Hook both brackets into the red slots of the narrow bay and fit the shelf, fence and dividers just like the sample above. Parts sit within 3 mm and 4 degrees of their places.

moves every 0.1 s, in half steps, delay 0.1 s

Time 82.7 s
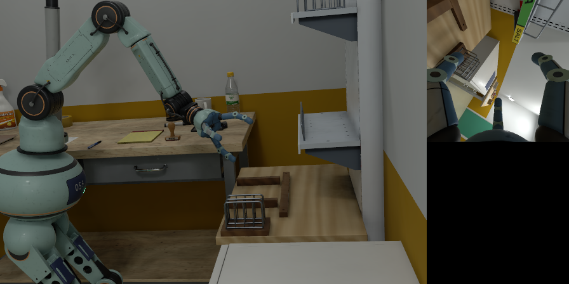C513 R503586622557538428517408465129t500427647i562536647m437537647e423487675

R413532466481516541500
R414532467483514540500
R414532470485514543500
R415532472488514544500
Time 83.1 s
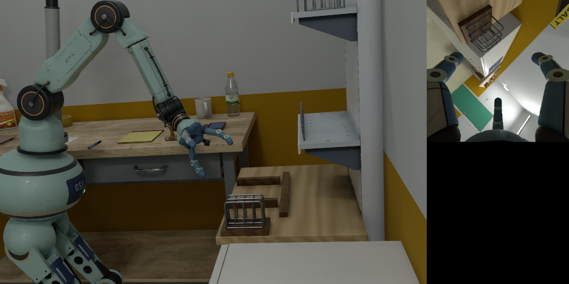C513 R486592616540543419539412473129t500427647i562536647m437537647e423487674

R413530473488516544500
R412526471489516545500
R410524472490516547500
R414522475494516547500
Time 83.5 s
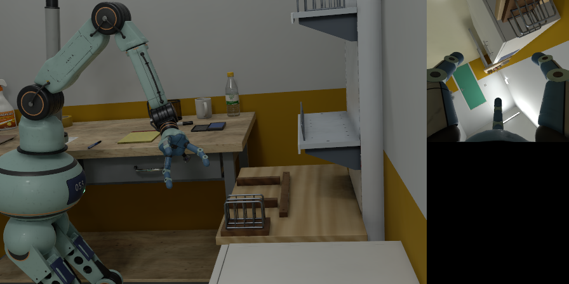C513 R463598609512545412567430474129t500427647i562536647m437537647e424489672

R418520477496516545500
R421518477498516544500
R433516481500514536500
R452510488500510526500
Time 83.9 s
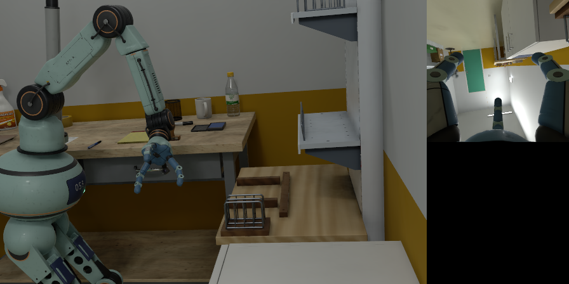C513 R447602605490545411581452467129t500427647i562536647m437537647e426492669

R475504495500506514500
hold
hold
hold
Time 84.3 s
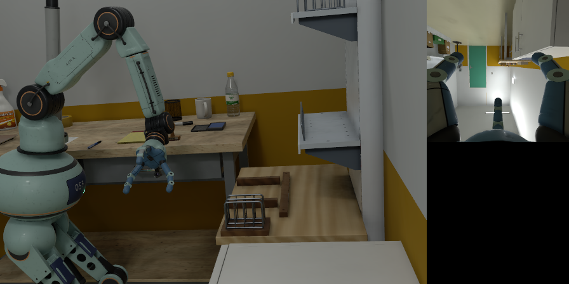C513 R445602604487544411582455465129t500427647i562536647m437537647e426493668

B503500500
B511502500
B523503499
B535505499
B545506499
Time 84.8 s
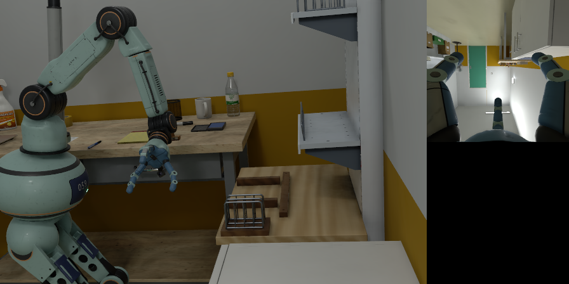C513 R453602604487544411582455465129t500427647i562536647m437537647e436493668

B553507499
B560508498
B563509498
R503502501 B563509499
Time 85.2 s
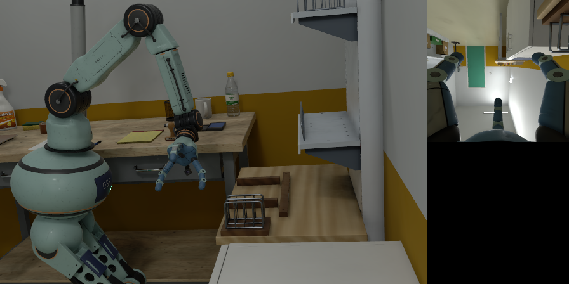C513 R475602603486544411582455465129t500427647i562536647m437537647e461493667

B563509499
B559508498
B553507498
B546506499
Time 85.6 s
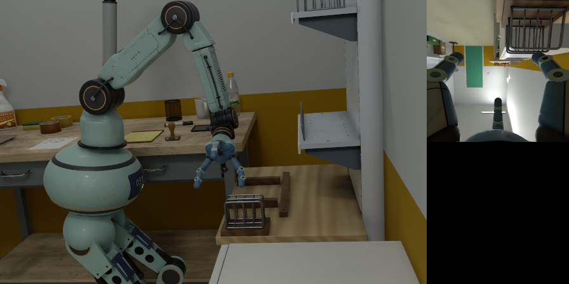C513 R502602602486544411582455464129t500427647i562536647m437537647e487493666

B536505500
B526504500
B513502499
hold
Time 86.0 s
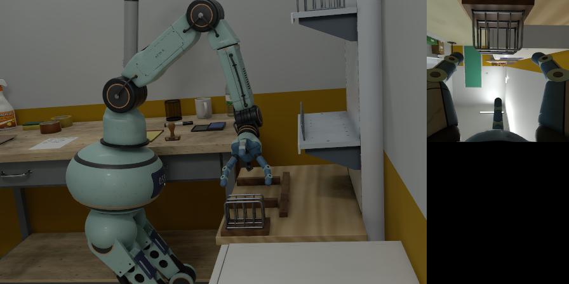C513 R517603602485544411582455464129t500427647i562536647m437537647e499493666

hold
hold
hold
hold
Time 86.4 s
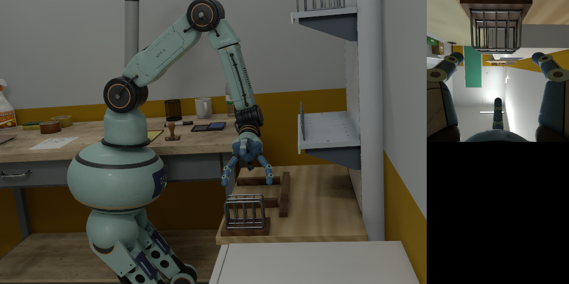C513 R516602601486544411582455464129t500427647i562536647m437537647e499493666

hold
hold
R496512486502500499500
R493526474506502498500
